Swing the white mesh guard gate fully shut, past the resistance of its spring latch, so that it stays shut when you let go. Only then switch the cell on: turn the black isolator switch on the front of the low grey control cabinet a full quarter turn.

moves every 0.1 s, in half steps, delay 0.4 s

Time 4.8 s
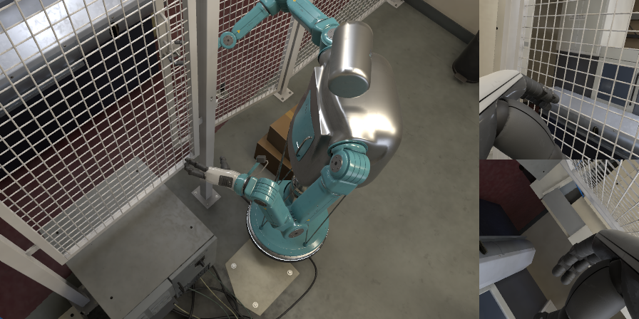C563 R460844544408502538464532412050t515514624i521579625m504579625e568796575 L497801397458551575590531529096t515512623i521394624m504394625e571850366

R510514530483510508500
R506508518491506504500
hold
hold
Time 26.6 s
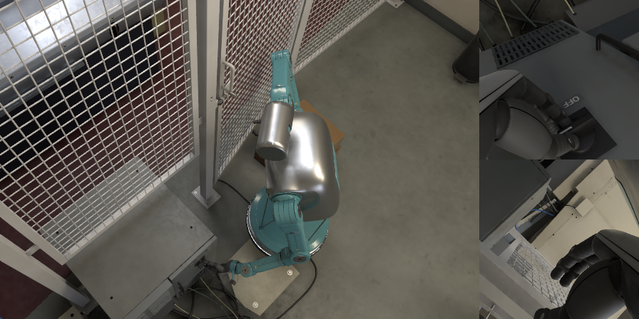C563 R553953522401493507493499400040t515519624i521574625m504575625e580900584 L498999371406487532514401502006t518465624i521444626m505444623e599958371

Lt500502500i500498500m500498500
L507500497t499509500i500490500m500490501
L516500493t498513500i500486500m500484502
L531502491t498516500i500482500m500481502
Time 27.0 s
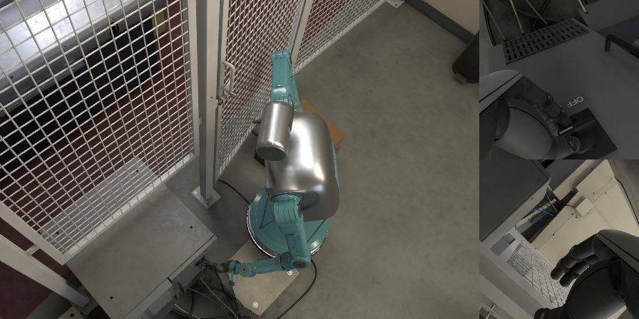C563 R553953522401493507493499400040t515519624i521574625m504575625e580900584 L498999371405492531507400495011t518467624i521441626m505441623e599956364

L544500485m499486501
L551492475m499494500
L554482470
L549470467m500501500
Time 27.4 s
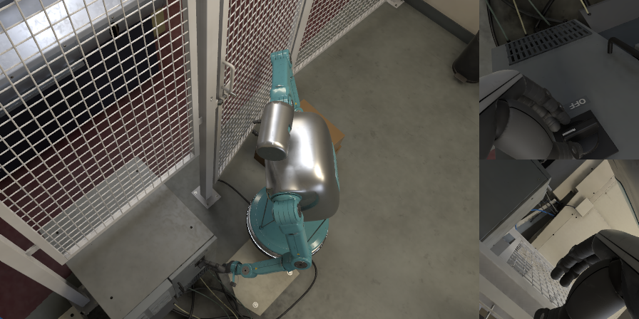C563 R553953522401493507493499400040t515519624i521574625m504575625e580900584 L502999370405491531507400495037t516479624i521428626m505426625e602955365

L540464466
L527470472
L516482482
L508492491
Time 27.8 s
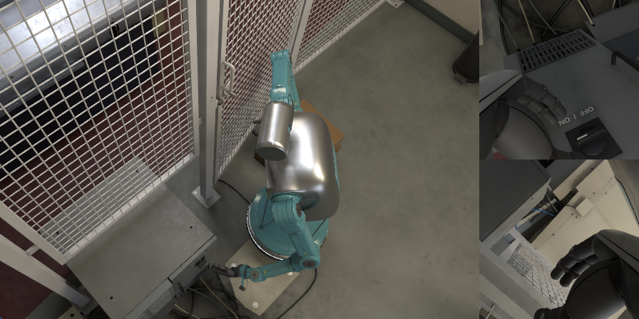C563 R553953522401493507493499400040t515519624i521574625m504575625e580900584 L513999364405492531507400495050t515485624i521421626m504420625e611950363

hold
hold
hold
hold
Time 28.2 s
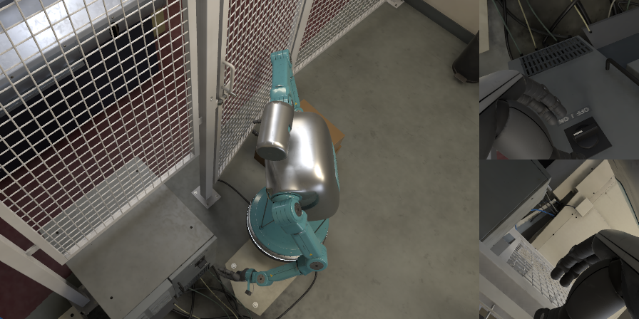C563 R553953522401493507493499400040t515519624i521574625m504575625e580900584 L517999360405492531507400495050t515486624i521421626m504421625e615946361

hold
hold
hold
hold
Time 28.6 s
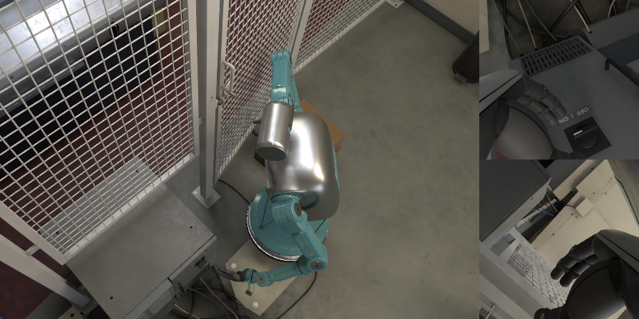C563 R553953522401493507493499400040t515519624i521574625m504575625e580900584 L517999360405491531507400495050t515486624i521421626m504421625e615946361

hold
hold
hold
hold
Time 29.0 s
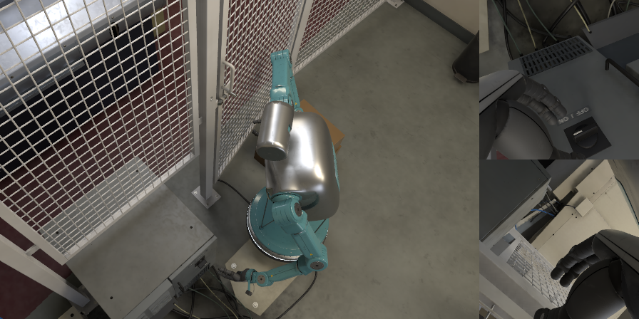C563 R553953522401493507493499400040t515519624i521574625m504575625e580900584 L517999360405491531507400495050t515486624i521421626m504421625e615946361

done
